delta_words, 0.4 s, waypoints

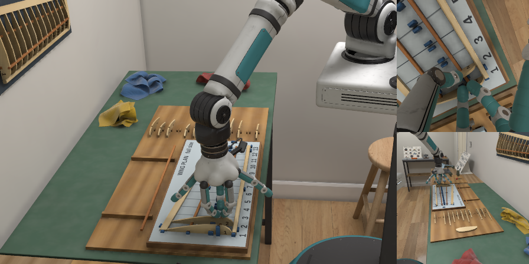R 12 769 1105, 5 100 0, -8 0 -100, 12, tips 0 -14 147, 112 -36 130, 8 11 146, -8 11 147, -109 -35 133. Base. Camera 840, -2 46 89, 100 5 0

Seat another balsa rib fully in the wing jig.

R right 2 up 17 away 26 cw 6 close 1t500500499i500500500m500500500r500500500l496499496 B500500500
